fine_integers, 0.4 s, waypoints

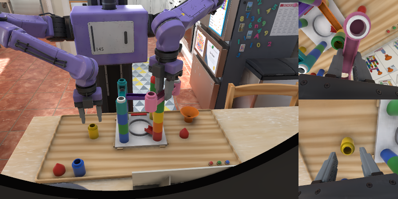R 436 -113 838, 0 0 -100, 0 100 0, 50. L 536 137 982, 0 0 -100, 79 62 0, 25. Base. Camera 1100 -37 1349, -81 18 -55, 20 98 2
43641,-11265,83772,-12,-31404,38,4981,53559,13655,98173,13760,28192,-5,2500,0,0,0

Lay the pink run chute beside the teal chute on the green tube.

43656,-11421,82431,-16,-31434,58,4981,50581,7858,99518,21114,23209,1,5,9,-1,4
